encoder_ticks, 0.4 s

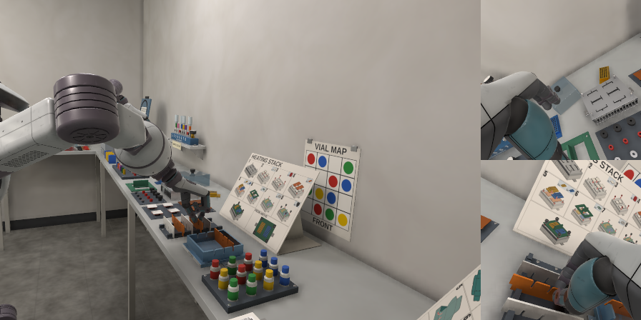R joints -13 131 41 120 55 -58 97, 767 -256 50, 13 0 -99, 96 -26 13, 0, tips 22 50 152, 25 68 154, 9 55 88. L joints 125 62 -54 110 75 -97 41, 716 339 287, 0 0 -100, -100 0 0, 119, tips 22 14 152, 30 -130 154, 6 -130 154. Torso joints 284. Base. Camera 268 -1270 458, 55 82 -16, 84 -55 5
1897,3536,2511,3411,2676,1392,3156,0,22,50,152,25,68,154,9,55,88,3472,2758,1439,3298,2902,940,2515,119,22,14,152,30,-130,154,6,-130,154,284,0,0,2048

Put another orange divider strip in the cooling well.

1947,3502,2500,3411,2718,1392,3091,0,23,60,149,27,59,151,9,55,83,3472,2757,1439,3298,2902,940,2516,119,22,14,152,30,-130,154,6,-130,154,284,0,0,2048
